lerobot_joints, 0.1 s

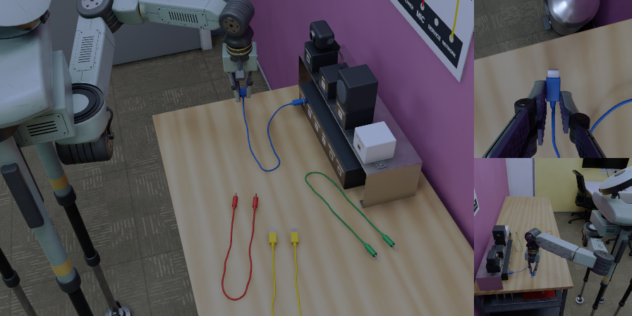R joints -81 107 78 115 75 95 68, 629 175 76, 3 10 -99, 97 -23 0, 15. Torso joints 578. Base. Camera 388 -1043 1081, 12 69 -71, 97 -23 -6
{"j1.pos": -81.4, "j2.pos": 107.3, "j3.pos": 78.5, "j4.pos": 114.7, "j5.pos": 75.1, "j6.pos": 94.9, "j7.pos": 68.3, "grip.pos": 12, "t1.pos": 578.2, "forward.pos": 0.0, "left.pos": 0.0, "turn_left.pos": 0.0}

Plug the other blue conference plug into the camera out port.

{"j1.pos": -78.3, "j2.pos": 106.8, "j3.pos": 74.5, "j4.pos": 108.8, "j5.pos": 74.9, "j6.pos": 98.3, "j7.pos": 93.1, "grip.pos": 0, "t1.pos": 578.2, "forward.pos": 0.1, "left.pos": 0.0, "turn_left.pos": 0.0}
